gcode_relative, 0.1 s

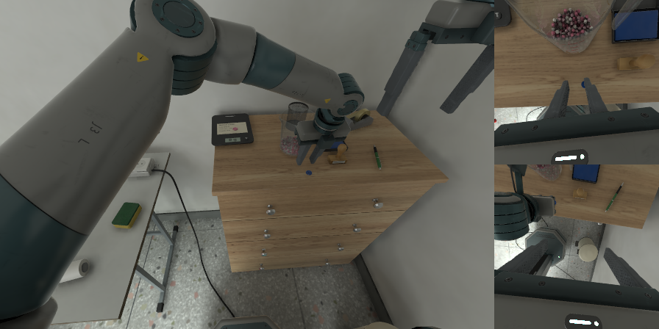R 473 -378 306, 0 0 -100, 0 -100 0, 128. L 582 -232 60, 24 2 -97, 9 -100 0, 35. Camera 136 -10 509, 70 -5 -71, -7 -100 0

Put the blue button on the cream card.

T1 G91 G1 X-0.1 Y-0.1 Z0.0
T2 G91 G1 X-0.5 Y-0.5 Z-6.4
